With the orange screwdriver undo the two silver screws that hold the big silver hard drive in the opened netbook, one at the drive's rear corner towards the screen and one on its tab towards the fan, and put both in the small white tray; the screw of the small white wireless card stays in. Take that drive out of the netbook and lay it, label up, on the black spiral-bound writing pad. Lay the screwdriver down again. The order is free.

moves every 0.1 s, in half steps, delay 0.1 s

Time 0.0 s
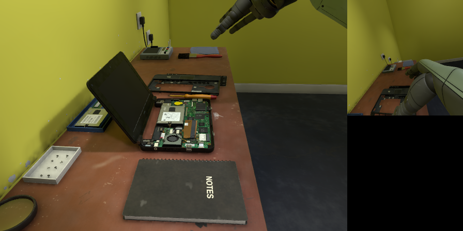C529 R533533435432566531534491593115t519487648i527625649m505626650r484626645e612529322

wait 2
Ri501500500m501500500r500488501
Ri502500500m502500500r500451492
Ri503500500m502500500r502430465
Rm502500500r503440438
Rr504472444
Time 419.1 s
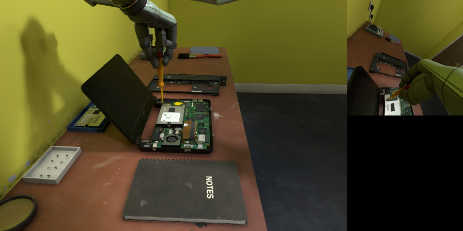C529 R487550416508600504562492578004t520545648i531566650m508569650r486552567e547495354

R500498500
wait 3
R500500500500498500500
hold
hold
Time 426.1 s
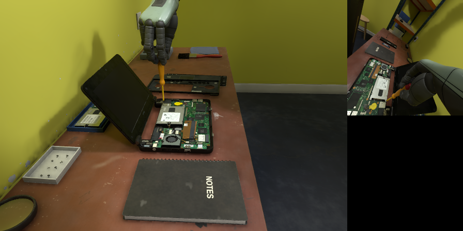C529 R490549418493600496451493413003t518545648i531566649m507569650r486552567e560488385

R501500496500556500500
R503502495501558502500t501516494i498492497
R503500495502558501500
R501500496500558500500
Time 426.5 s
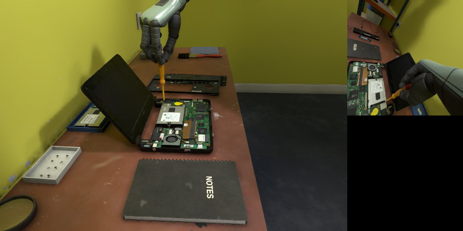C529 R490549418492600499421493439003t518545648i531566649m507569650r486552567e570500374

R499500496500558500500
R499502496502558499500
R499502496502558499500
R499500496501558502500
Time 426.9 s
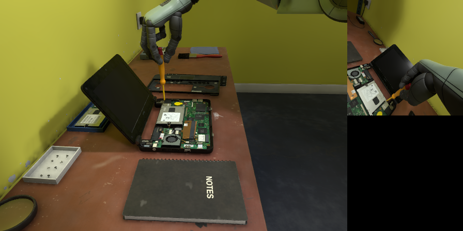C529 R490549417493600503402494480003t518545648i531566649m507569650r486552567e578508362

R499500496501558502500
R499502496502558499500
R497502497502558499500
R497500497502558499500t502516494m500490495
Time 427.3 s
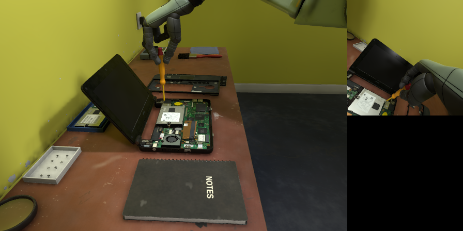C529 R490549416494600506403493524003t518545648i531566649m507569650r486552567e583513352

R497500497502558499500
R497500497502558499500
R497502497501558498500
R496502499499558498500
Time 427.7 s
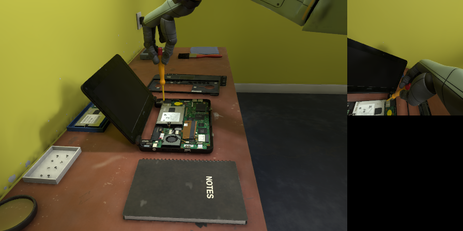C529 R489548416497600508423493564003t519545648i531566649m507569649r486552567e584514346

R494500500500558500500
R496500499501558498500
R496500499501558498500
R496500499499558498500
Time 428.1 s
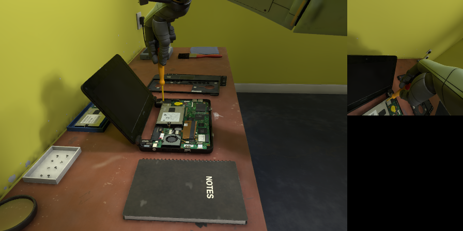C529 R489549416500600508458493591003t519545648i531566649m507569649r486552567e579513345

R496500499499558498500
R496500501499558498500
R496502501499558498500
R496500501499558496500
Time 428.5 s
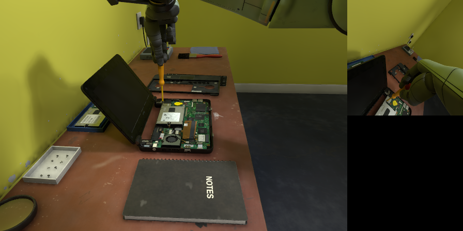C529 R488549416503600507502493600003t519545648i531566649m507569649r486552567e568509347

R496500501499556496500t503516495
R497500503499550498500
R499502502499540498500
R500502500499528498500
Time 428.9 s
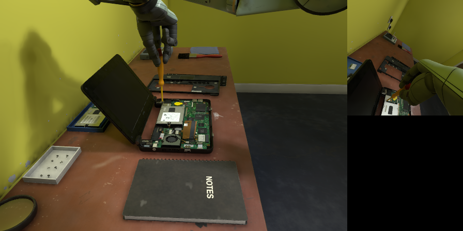C529 R487549416506600505542493590003t519545648i531566649m507569649r486552567e554501351

R500500500499516498500
R500500500500506500500
hold
hold
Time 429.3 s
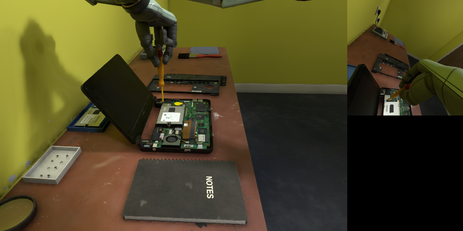C529 R487549416507600504555493583003t520545648i531566649m507569649r486552567e549497353

R501502502
R501504502
hold
hold
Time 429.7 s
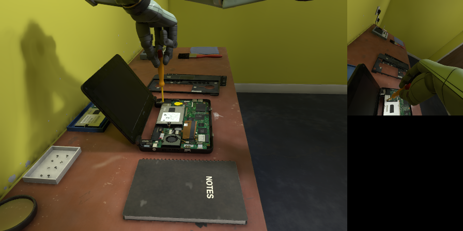C529 R488550416507600504555493583003t520545648i531566649m507569649r486552567e550497353

R500500500
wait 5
R500500500
hold
hold
hold
R500500500500502500500
R500500500500504500500
hold
